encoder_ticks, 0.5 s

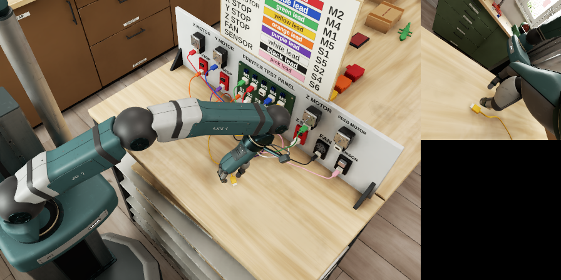R joints -63 57 53 108 170, 310 477 75, -10 3 -99, -32 -95 0, 16, tips 15 25 125, 15 68 126, 6 44 74. Torso joints 612. Base. Camera 705 26 1009, -45 42 -78, 69 73 -1
1327,2698,2647,3273,3979,16,15,25,125,15,68,126,6,44,74,612,0,0,2048

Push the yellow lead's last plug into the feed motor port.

1278,2750,2578,3288,3974,16,15,25,125,15,68,126,6,44,73,612,0,0,2048
